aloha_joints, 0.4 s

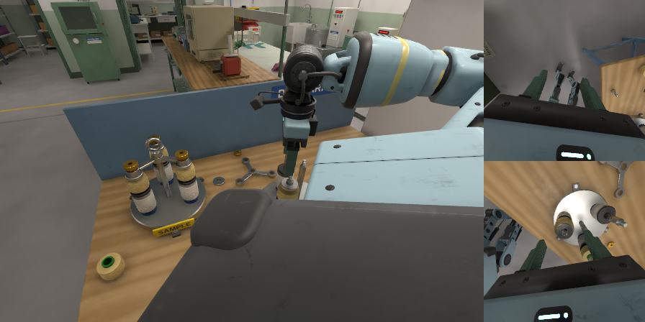R joints 90 128 -61 136 -73 89 -6, 189 -502 261, 0 0 -100, 28 -96 0, 73. L joints 125 56 -81 120 -73 104 -96, 398 253 316, 0 1 -100, 31 -95 -1, 64. Torso joints 450. Base. Head -66 38. Camera 123 -79 577, 32 -72 -61, -91 -41 0
[2.190, 0.977, -1.414, 2.087, -1.269, 1.817, -1.671, 0.58, 1.569, 2.237, -1.068, 2.368, -1.271, 1.549, -0.100, 0.67, 0.450, 0.000, 0.000, 0.000, -1.149, 0.660]

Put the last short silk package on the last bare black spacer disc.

[2.191, 0.977, -1.413, 2.087, -1.269, 1.818, -1.671, 0.58, 1.431, 1.888, -0.909, 2.402, -1.343, 1.569, 0.280, 0.67, 0.450, 0.000, 0.000, 0.000, -1.149, 0.660]
